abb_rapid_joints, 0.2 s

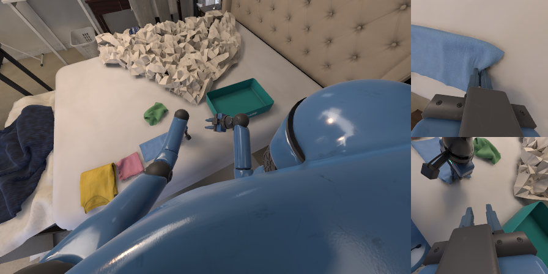R joints 26 -9 120 42 -84 -87, 481 -246 139, 63 44 -65, 77 -49 41, 31. L joints -36 36 50 -16 -90 39, 552 -56 22, 11 26 -96, 4 -96 -26, 8. Torso joints 586. Base. Camera 87 -30 809, 42 -21 -88, -45 -89 0
T_ROB_R: MoveAbsJ [25.9,-8.7,120.1,41.9,-83.7,-87.5], vmax, fine, tool0;
T_ROB_R: g_MoveTo 31.0;
T_ROB_L: MoveAbsJ [-36.4,35.9,50.4,-16.2,-90.3,38.6], vmax, fine, tool0;
T_ROB_L: g_MoveTo 7.9;
Set_torso [586.1];
Set_base [0.0,0.0,0.0];

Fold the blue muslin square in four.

T_ROB_R: MoveAbsJ [25.8,-8.7,120.2,41.9,-83.7,-87.4], vmax, fine, tool0;
T_ROB_L: MoveAbsJ [-35.9,34.6,53.2,-15.3,-90.9,37.8], vmax, fine, tool0;
T_ROB_L: g_MoveTo 6.3;
Set_base [0.0,-0.1,0.0];
